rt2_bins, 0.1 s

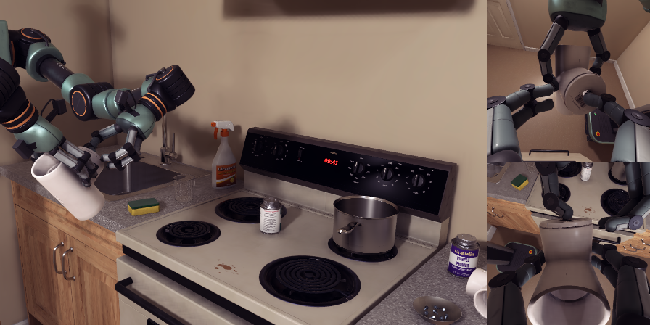R 655 41 316, -10 60 -80, 97 25 7, 63, tips 0 -41 145, 12 39 146, -12 39 146. L 668 87 338, -6 -81 -58, -99 0 11, 40, tips 0 29 131, 12 -28 130, -12 -28 131. Camera 1486 -382 584, -65 72 -26, 74 67 1

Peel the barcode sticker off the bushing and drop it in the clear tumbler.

0 128 128 128 128 128 128 158 128 128 128 128 128 128 128 128 128 128 128 128 128 128 128 175 128 128 127 128 128 128 128 128 128
